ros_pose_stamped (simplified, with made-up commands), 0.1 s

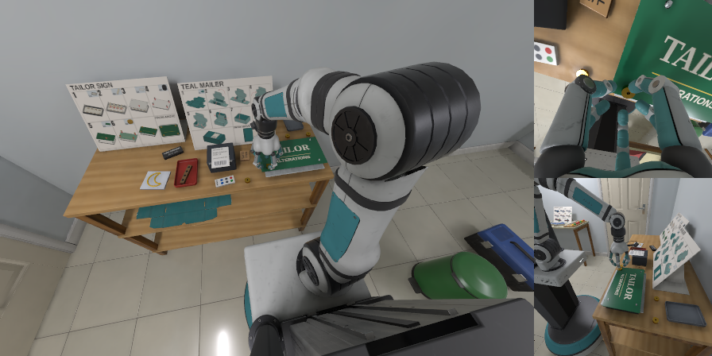R 483 78 896, 0 0 -100, -57 -82 0, 42, tips 0 -29 147, 27 -9 146, 17 23 146, -17 24 146, -29 -10 146. Base. Head -11 55. Camera 11 173 1468, 56 -11 -82, -20 -98 0
pose: {position: {x: 0.4834, y: 0.0785, z: 0.8960}, orientation: {x: 0.954, y: -0.299, z: 0.000, w: 0.002}}
gripper: {position: 0.0422}
thumb: {thumb_x: 0.0000, thumb_y: -0.0292, thumb_z: 0.1469}
index: {index_x: 0.0268, index_y: -0.0094, index_z: 0.1459}
middle: {middle_x: 0.0172, middle_y: 0.0233, middle_z: 0.1461}
ring: {ring_x: -0.0171, ring_y: 0.0237, ring_z: 0.1465}
little: {little_x: -0.0288, little_y: -0.0097, little_z: 0.1459}
base: {forward: 0.0000, left: 0.0000, turn_left: 0.000}
head: {pan: -0.200, tilt: 0.964}

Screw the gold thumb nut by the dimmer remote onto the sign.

pose: {position: {x: 0.4806, y: 0.0915, z: 0.8961}, orientation: {x: 0.998, y: -0.063, z: 0.000, w: 0.003}}
gripper: {position: 0.0454}
thumb: {thumb_x: 0.0000, thumb_y: -0.0305, thumb_z: 0.1469}
index: {index_x: 0.0290, index_y: -0.0100, index_z: 0.1460}
middle: {middle_x: 0.0188, middle_y: 0.0249, middle_z: 0.1461}
ring: {ring_x: -0.0184, ring_y: 0.0256, ring_z: 0.1468}
little: {little_x: -0.0312, little_y: -0.0103, little_z: 0.1461}
base: {forward: 0.0000, left: 0.0001, turn_left: 0.000}
